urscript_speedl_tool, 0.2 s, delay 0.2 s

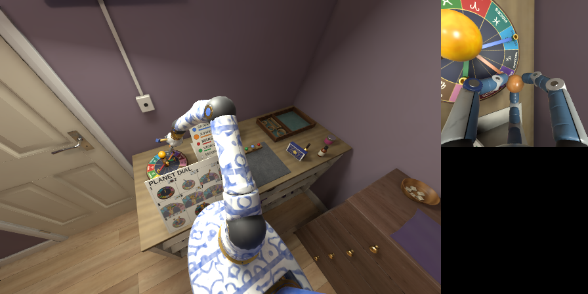R -303 693 605, -42 86 27, 13 -24 96, 28, tips 0 -21 146, 20 11 146, -19 10 146. Base. Camera 809, 0 76 65, 100 0 0

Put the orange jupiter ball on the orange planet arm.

speedl(in_tool([-0.005, -0.006, 0.011, 0.00, 0.00, 0.00]), a=5)
rq_move(232)
set_thumb([0.000, 0.000, 0.000])
set_index([0.000, 0.000, 0.000])
set_middle([0.005, 0.003, 0.004])
set_base([0.000, 0.000, 0.00])
